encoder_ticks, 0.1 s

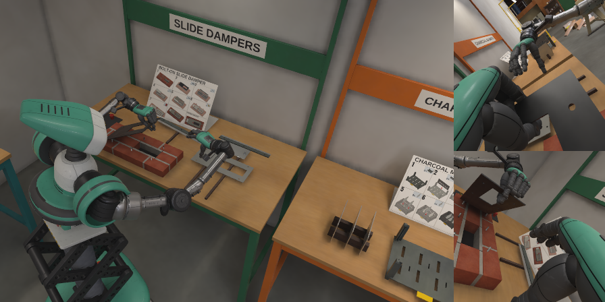R joints 74 14 -33 50 108 -86 -72, 611 -17 194, -5 58 -82, -6 81 58, 96, tips 15 -12 123, 21 106 124, 4 106 125, -13 107 122, -28 104 102. L joints 33 43 0 104 103 -76 -45, 511 202 205, 20 -51 -84, -32 77 -55, 0, tips 16 -34 122, 17 -53 125, 6 -46 62, -10 -43 56, -22 -42 51. Torso joints 212. Base. Camera -245 -1133 1397, 52 54 -66, 76 -64 8
2891,2212,1670,2615,3273,1073,1230,96,15,-12,123,21,106,124,4,106,125,-13,107,122,-28,104,102,2426,2538,2053,3231,3218,1181,1535,0,16,-34,122,17,-53,125,6,-46,62,-10,-43,56,-22,-42,51,212,0,0,2048

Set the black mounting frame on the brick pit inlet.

2890,2213,1671,2617,3273,1073,1231,96,15,-12,123,21,106,124,4,106,125,-13,107,122,-28,104,102,2448,2537,2010,3230,3185,1183,1551,0,18,-50,117,18,-42,121,6,-45,63,-10,-43,56,-21,-41,51,212,0,0,2048
